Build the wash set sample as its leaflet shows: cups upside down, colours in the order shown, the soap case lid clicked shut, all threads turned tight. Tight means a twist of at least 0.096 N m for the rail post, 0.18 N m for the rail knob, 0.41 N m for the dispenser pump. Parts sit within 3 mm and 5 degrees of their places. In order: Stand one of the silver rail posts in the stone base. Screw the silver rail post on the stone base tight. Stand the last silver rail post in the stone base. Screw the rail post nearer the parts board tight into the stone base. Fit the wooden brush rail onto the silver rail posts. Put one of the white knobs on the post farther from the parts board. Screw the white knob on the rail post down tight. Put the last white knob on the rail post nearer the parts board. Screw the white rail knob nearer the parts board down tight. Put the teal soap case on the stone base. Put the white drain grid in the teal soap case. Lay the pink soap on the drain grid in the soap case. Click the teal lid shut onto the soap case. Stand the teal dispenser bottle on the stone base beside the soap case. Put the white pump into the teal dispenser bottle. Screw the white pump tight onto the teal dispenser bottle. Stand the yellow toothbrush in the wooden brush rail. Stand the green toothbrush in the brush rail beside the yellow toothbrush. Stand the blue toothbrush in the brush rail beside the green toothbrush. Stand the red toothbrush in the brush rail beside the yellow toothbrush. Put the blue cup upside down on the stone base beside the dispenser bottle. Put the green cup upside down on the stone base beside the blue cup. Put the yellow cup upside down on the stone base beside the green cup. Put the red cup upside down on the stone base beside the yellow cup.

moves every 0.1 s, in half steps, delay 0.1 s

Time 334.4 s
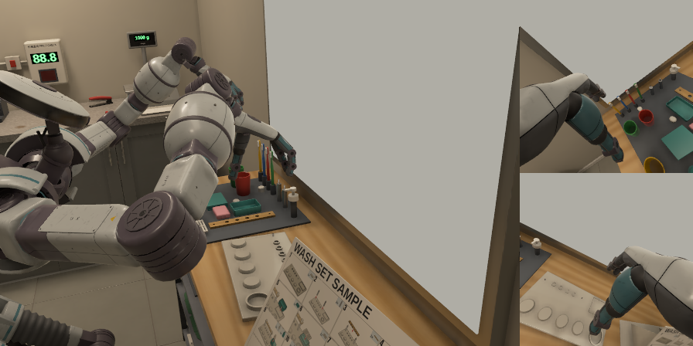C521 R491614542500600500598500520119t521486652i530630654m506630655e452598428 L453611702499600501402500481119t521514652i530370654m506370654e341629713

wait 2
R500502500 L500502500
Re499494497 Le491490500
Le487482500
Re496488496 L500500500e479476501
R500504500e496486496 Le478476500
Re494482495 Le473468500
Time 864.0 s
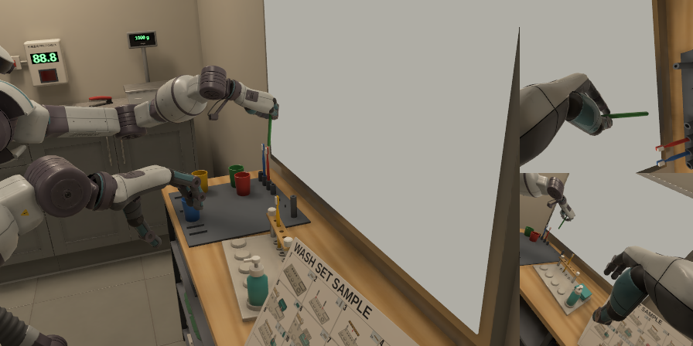C521 R450607463535588531566453559086t521505653i533611655m509611654e327594362 L498608650529558576406502535000t521453653i524428655m509445580e370613679

L503500388499502497500e551512455
L503498388499504497500e551510450
L504500386e553510447
L504500386500502500500e553506442
L503502388500504500500e553506440
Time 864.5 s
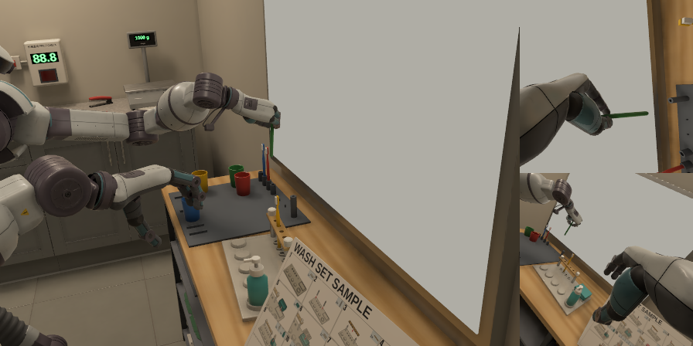C521 R450607463535588531566453559086t521505653i533611655m509611654e327594362 L499608619533557575407504537000t521453653i524428655m509444579e384616666

L503498388499504497500e549504438
L503502388e549506433
L503498388499502497500e549502429
L503502388e547502430
L503502388499504497500e544500426
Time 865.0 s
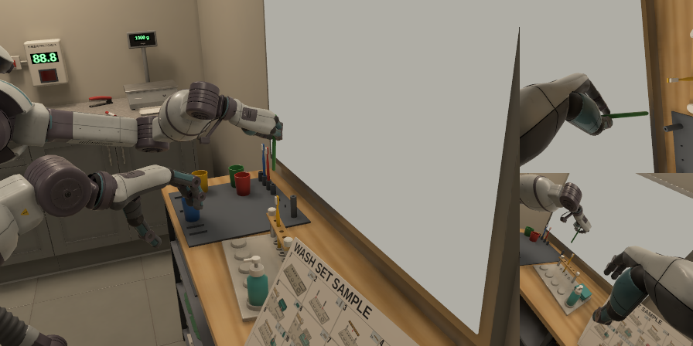C521 R450607463535588531566453559086t521505653i533611655m509611654e327593362 L500608589536557574408506539000t521453653i524428655m509444579e398617648

L502500390e542500425
L502514403498504499500e531506433
L503540427e515520451
L503568456e498534474
L502594483e485550494
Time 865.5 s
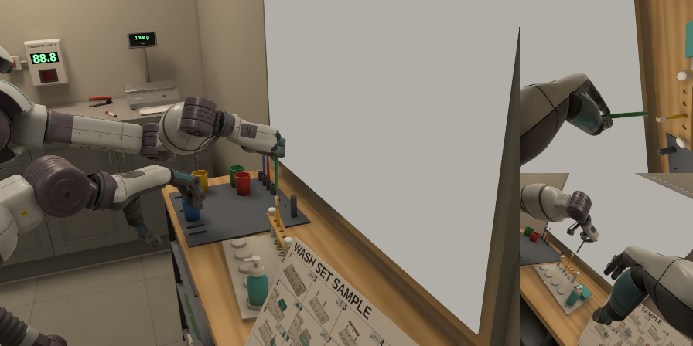C521 R450607463535588531566453559086t521505653i533611655m509611654e327593362 L501614564538558572409507542000t521453653i524428655m509444579e407619630

L501602498t504486496i503517494e477552506
L501596503e475548509
L500576500e480536508
L500556500501500498500
L500530500
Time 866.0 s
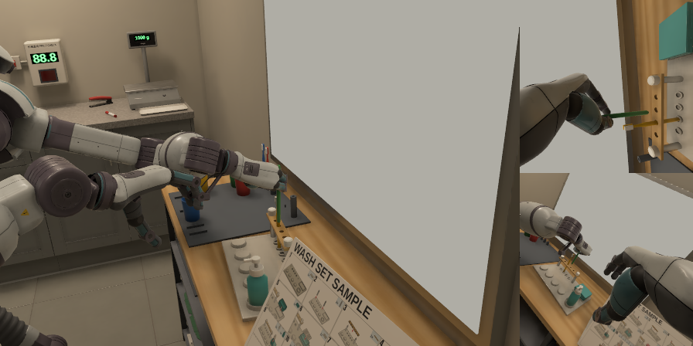C521 R450607463535588531566453559086t521505653i533611655m509611654e327594362 L501638563538558572409508542000t522453653i525428655m509444579e402631630

L500514500
hold
hold
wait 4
L500500500500502500500
L500504500498502499500
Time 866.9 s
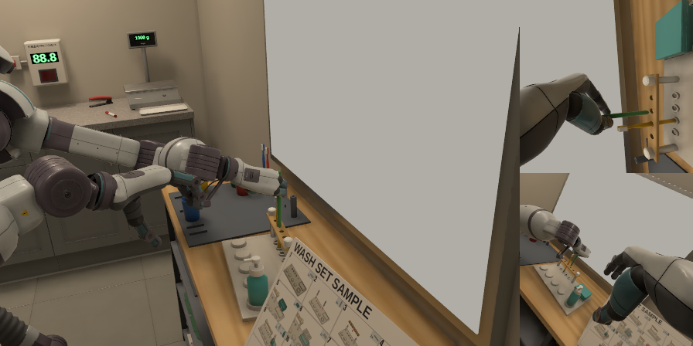C521 R450607463535588531566453559086t521505653i533611655m509611654e327594362 L501641563538557572409508542000t522453653i525428655m509444579e401633630

L502506501498502499500
L502508501499504497500
L501508503
L501510503501502498500
L500510500
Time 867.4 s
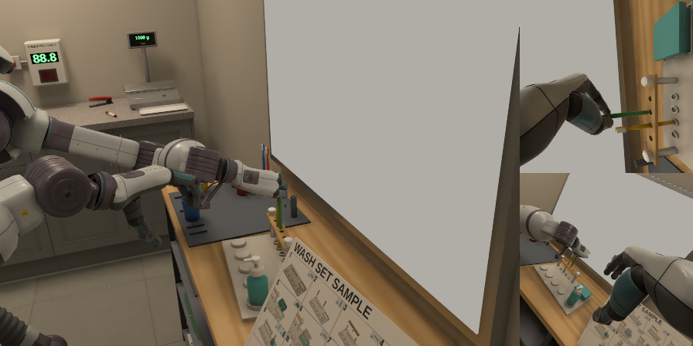C521 R450607463535588531566453559086t521505653i533611655m509611654e327594362 L501642563541557571411510544000t522453653i525428655m509444579e400635632

L500512500
L500512500
L500512500
L500512500
L500512500
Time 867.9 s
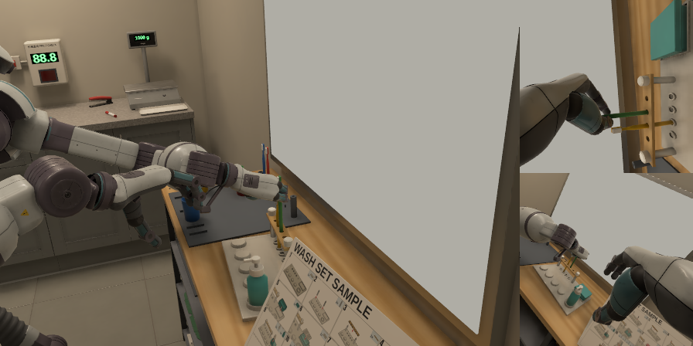C521 R450607463535588531566453559086t521505653i533611655m509611654e327594362 L501645563542557571411510544000t522453653i525428655m509444579e399636632

L500512500
L500510500
L500510500
L500510500
L500510500
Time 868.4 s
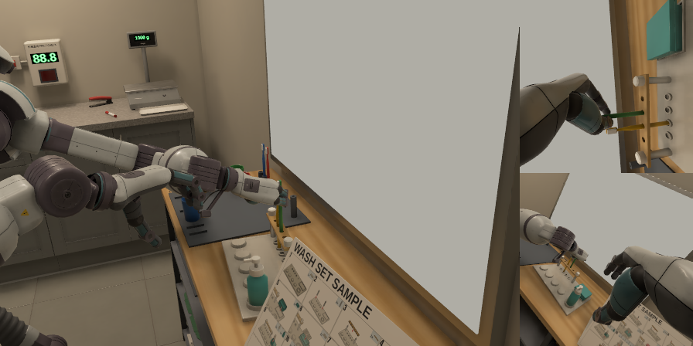C521 R450607463535588531566453559086t521505653i533611655m509611654e327594362 L501648563542557571411510544000t522453653i525428655m509444579e398637632

L501510498
L501512498
L498512499e498500504
L500512500
L500510500
